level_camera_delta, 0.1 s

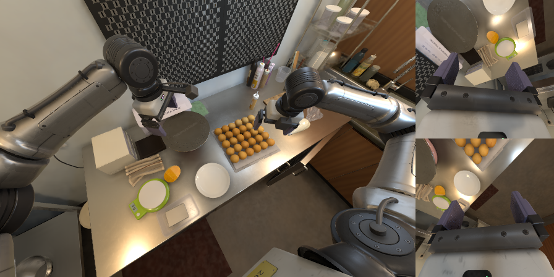R 225 401 288, -4 100 6, 99 5 -16, 94. L -128 323 267, 9 99 6, -21 7 -97, 94. Base. Head -32 59. Camera 1643, 0 86 51, 100 0 0

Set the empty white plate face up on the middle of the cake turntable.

R501499501 L501500500 B498461531
